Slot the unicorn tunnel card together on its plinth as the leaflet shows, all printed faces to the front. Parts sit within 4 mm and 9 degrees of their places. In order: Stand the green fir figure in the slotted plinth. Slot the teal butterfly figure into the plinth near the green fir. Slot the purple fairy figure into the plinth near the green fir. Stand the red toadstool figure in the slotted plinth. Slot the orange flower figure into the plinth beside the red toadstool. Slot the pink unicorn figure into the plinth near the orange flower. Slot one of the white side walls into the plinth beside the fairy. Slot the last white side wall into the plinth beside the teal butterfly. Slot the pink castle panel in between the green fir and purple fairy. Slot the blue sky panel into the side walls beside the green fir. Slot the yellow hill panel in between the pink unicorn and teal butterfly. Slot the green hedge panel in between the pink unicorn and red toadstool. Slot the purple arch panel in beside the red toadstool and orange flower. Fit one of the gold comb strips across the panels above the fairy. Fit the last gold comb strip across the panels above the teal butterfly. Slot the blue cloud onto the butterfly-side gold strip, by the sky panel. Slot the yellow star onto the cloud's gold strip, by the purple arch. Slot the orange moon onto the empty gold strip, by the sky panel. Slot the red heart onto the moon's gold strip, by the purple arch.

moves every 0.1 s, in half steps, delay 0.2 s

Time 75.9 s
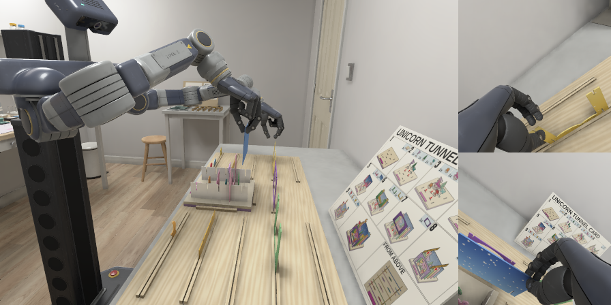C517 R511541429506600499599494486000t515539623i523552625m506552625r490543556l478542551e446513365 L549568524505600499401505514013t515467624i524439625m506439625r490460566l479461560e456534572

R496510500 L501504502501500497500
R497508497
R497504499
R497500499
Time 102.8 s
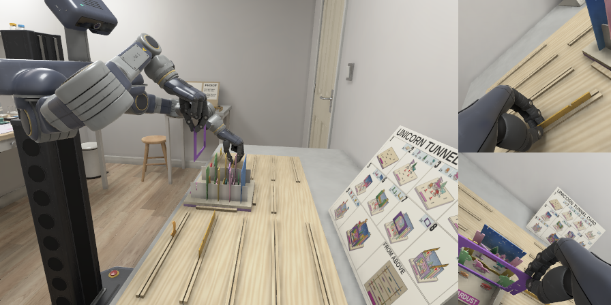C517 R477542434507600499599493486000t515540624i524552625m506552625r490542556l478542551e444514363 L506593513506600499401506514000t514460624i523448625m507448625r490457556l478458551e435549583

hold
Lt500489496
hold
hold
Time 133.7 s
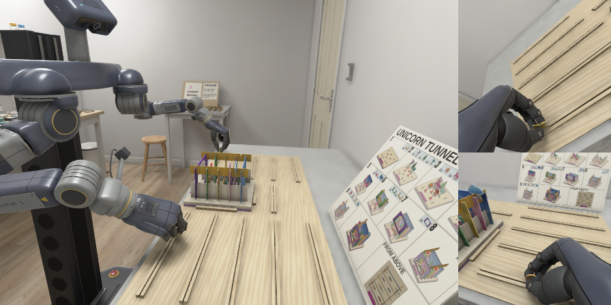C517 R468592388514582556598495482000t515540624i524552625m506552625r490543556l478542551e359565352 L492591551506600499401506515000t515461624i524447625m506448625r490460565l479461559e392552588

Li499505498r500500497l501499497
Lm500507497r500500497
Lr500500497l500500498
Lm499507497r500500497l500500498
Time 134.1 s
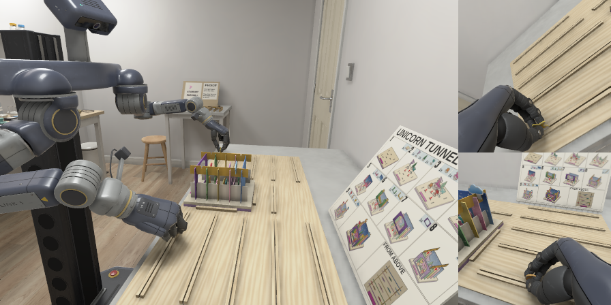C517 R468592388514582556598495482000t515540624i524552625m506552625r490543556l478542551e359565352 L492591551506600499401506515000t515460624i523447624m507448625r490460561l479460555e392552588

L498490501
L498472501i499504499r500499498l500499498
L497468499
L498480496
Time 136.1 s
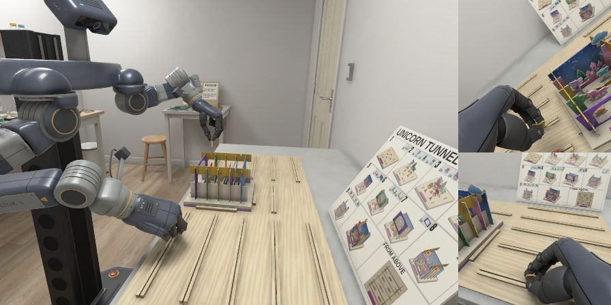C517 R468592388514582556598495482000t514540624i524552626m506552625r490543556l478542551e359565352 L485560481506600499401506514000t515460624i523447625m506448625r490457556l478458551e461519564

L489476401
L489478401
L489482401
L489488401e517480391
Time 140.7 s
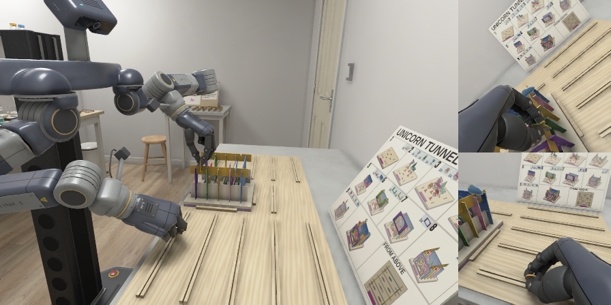C517 R468592388514582556598495482000t515539624i524552625m506552625r490543556l478542551e359565353 L481565433507600500402507520000t514460624i524447625m507448625r490457555l478458550e477514513

Lt500494498i499502499m500503498
Lt500499500i500501500m500501500
Lt500502500i500498500m500499500
Lt500503500i500497500m500497500
Lt500503500i500496500m500496500
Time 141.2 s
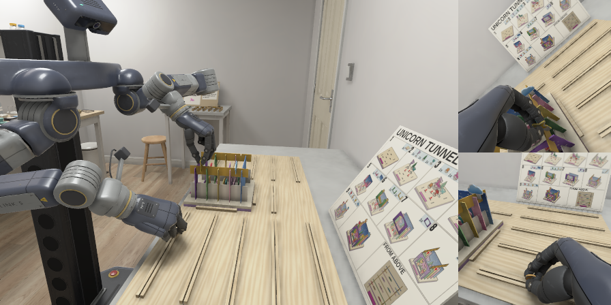C517 R468592388514582556598495482000t515539624i524552625m506552625r490543556l478542551e359565353 L481565433507600500402507520000t515462624i524446625m507447626r490457555l478458550e477514513

Lt500505500i500495500m500492500r500501502l500501501
Li500496500r500502506l501502505
Lr500501504l501501504
Lr500503504l501502504
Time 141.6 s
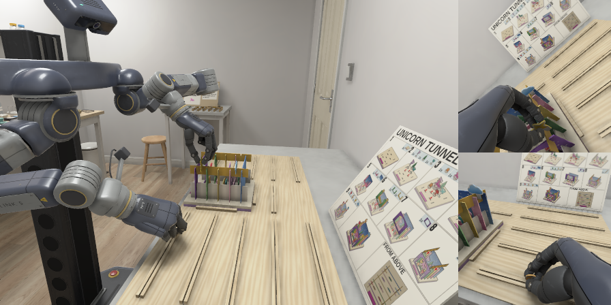C517 R468592388514582556598495482000t515539624i524552625m506552625r490543556l478542551e359565353 L481565433507600500402507520011t515467624i524441625m507440626r490458558l478460552e477514513

Li500499500r500502504l500501504
hold
L499496503r500500502l500499503
L499484503r500500502l501500502
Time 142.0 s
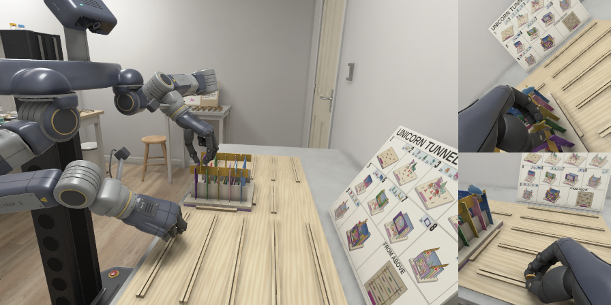C517 R468592388514582556598495482000t515539624i524552625m506552625r490543556l478542551e359565353 L481565433507600500402507520013t515467624i524439625m507439626r490461563l478461557e477514513

L498468501e494480502
R498490501 L497462503r500499501
R498474501 L498466505r500499501
R500456506 L499474513
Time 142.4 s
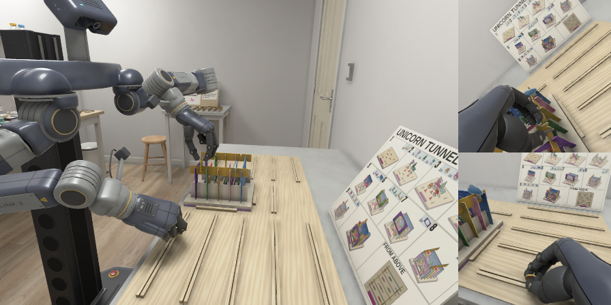C517 R468591388514582556598495482000t515539624i524552625m506552625r490543556l478542551e359565352 L481559433507600500402507520014t515467624i524439625m507439626r490460565l479461560e476511514

R503440512 L500480526
R510428524e528458469 L500488552
R520424542e546448461 L500498582500498500500
R528430557e565448459 L501510601
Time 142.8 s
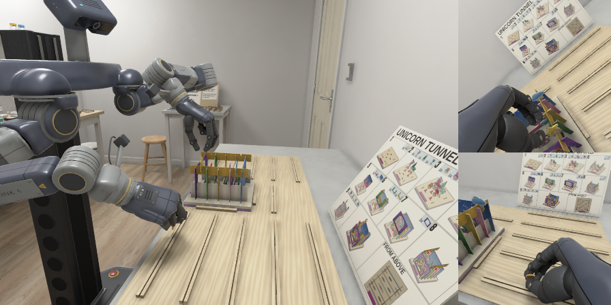C517 R469581389514582556598495482000t515539624i524552625m506552625r490543556l478542551e362558347 L481555437507600500402507520014t515467624i524439625m507439626r490460566l479461560e476509520

R537440567e582450463 L503520605498498501500e480516608
R540450574e593450469 L504528602e472524609
R541458578e601452477 L503534601500498500500e464530606
R542464580e607454487 L502538599500496500500e455534604
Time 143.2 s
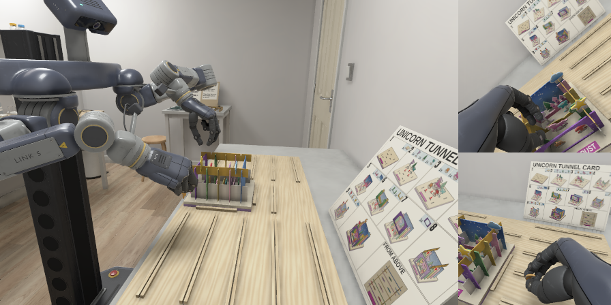C517 R477565404514582555598495483000t515539624i524552625m506552625r490543556l478542551e380546339 L482559462507600499402507518014t515467624i524439625m507439626r490460566l479461560e472513544

R542468580e610456497 L502542597
R543474582e616462512 L500548593501498502500
R544478584e614464524 L500554589501498502500
R544482584e611466531 L501558575500498500500
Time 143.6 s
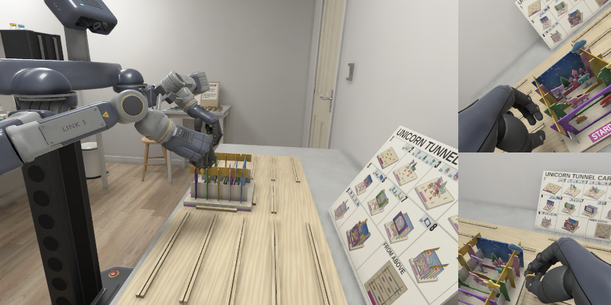C517 R487559422514582556598495483000t515539624i524552625m506552625r490543556l478542551e405536339 L483569483507600499402507516014t515467624i524439625m507439626r490460566l479461560e459521567

R544486584e607472542 L500558556500498500500
R546490583e602478551 L499548535500498500500
R546492583e593480556 L498534516500498500500
R546496583e587488563 L497520503
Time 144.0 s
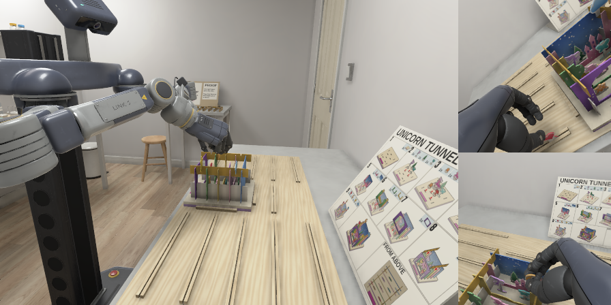C517 R496556439514582556598495483000t515539624i524552625m506552625r490543556l478542551e429530348 L484580496506600499401506515014t515467624i524439625m507439626r490460566l479461560e446530579

R543500582e579488569
R538506575
R532510560 L498498501
R521512539
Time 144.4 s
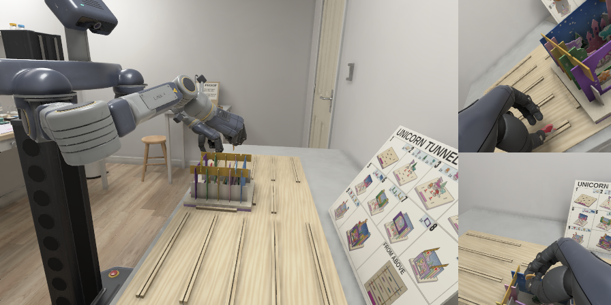C517 R507556457514582556598495483000t515539624i524552625m506552625r490543556l478542551e446527362 L484584497506600499401506514014t515467624i524439625m507439626r490460566l479461560e445532580

R507508517
R500504500
R497506497
R497506499
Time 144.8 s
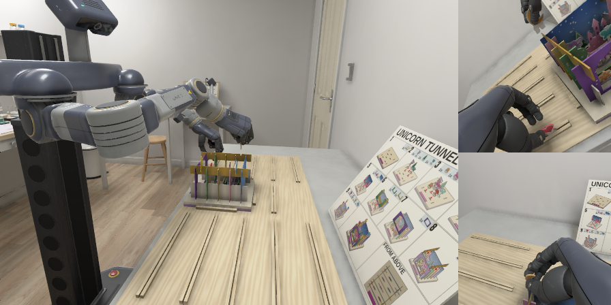C517 R511558464514582556598495482000t515539624i524552625m506552625r490543556l478542551e450528367 L484584497506600499401506514014t515467624i524439625m507439626r490460566l479461560e445532580

hold
hold
hold
hold
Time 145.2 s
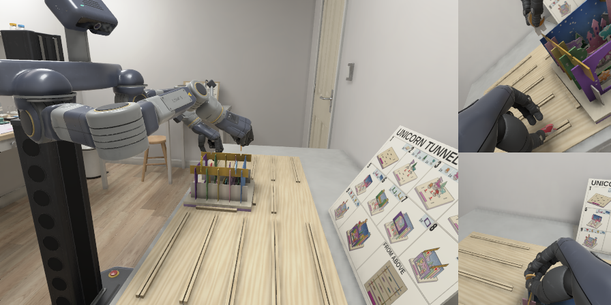C517 R511559464514582556598495482000t515539624i524552625m506552625r490543556l478542551e450529367 L484584497506600499401506514014t515467624i524439625m507439626r490460566l479461560e445532580

hold
R497498497 L498498496
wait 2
Rt500511496i499496498m500495498
hold
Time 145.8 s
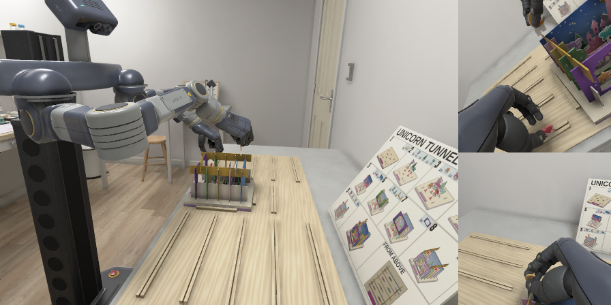C517 R511559464514582556598495482000t515539624i524552625m506552625r490543556l478542551e450529367 L484584496506600499401506514014t515467624i524439625m507439626r490460566l479461560e445532579

R497500499 L498502501
R499504498502502504500 L500518500
R499508498502502506500e499498498 L499532498
R500510500 L499532498
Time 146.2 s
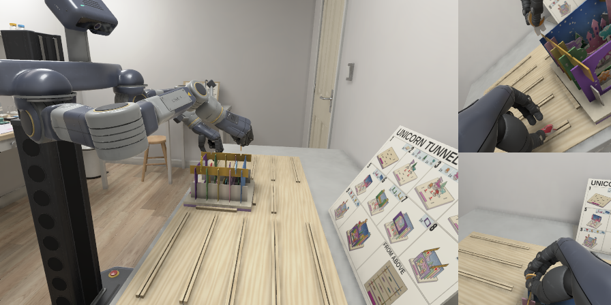C517 R511559464514582556598496482000t515540624i524552625m506553625r490543556l478542551e450529367 L484585497506600499401506514014t515467624i524439625m507439626r490460566l479461560e445533580

R497508499501500502500 L497524499
L497512499
R497500499
hold
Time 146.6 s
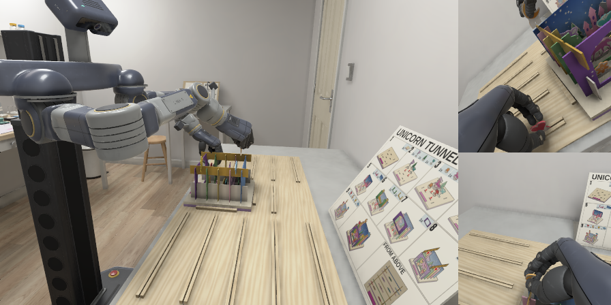C517 R511561464512582557598498482000t515540624i524552625m506553625r490543556l478542551e450529367 L484591496506600499401506514014t515467624i524439625m507439626r490460566l479461560e446537579

hold
R497502499499500498500 Lt500496500i500503500m499505499
R497504499497502497500 Li500504500m499506499
R496506500 Lt500496500i500504500m500505500
R496506500 Lt500496500i500504500m500504500
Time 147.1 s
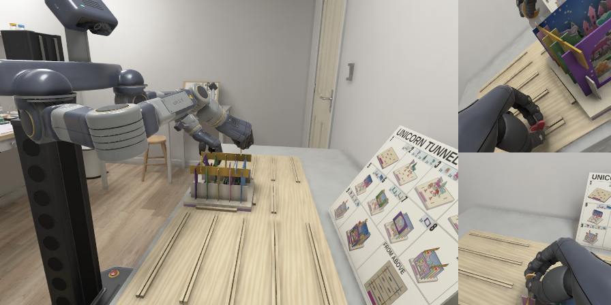C517 R511562464513582556598497481000t515540624i524552625m506553625r490543556l478542551e450529367 L484591496506600499401506514008t515465624i524441625m506443625r490460566l479461560e446537579

R497506499 Lt500496500i500504500m500504500
R499504498 Lt500496500i500504500m500505500
R500504500 Lt500499500i500505500m500501500
R498504501 Lt501496499i499501500m500501499
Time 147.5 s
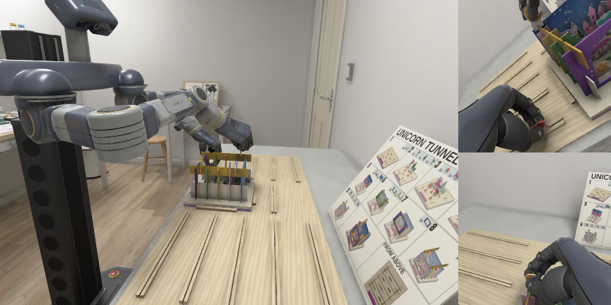C517 R511563464513582555598497481000t515540624i524552625m506553625r490543556l478542551e450530367 L484591496506600499401506514000t515461625i524446625m506447626r490460566l479461560e446537579

R497504499t501510496m500494496 Lt501491496i499502498m500503497r500500497l500500498
R497504499 Lt502486495i498503498m499506497l501500497
R497504499 Lt501488495i499505497r500500497
R498504501 Lt501489496i499505498r500500497l501500497
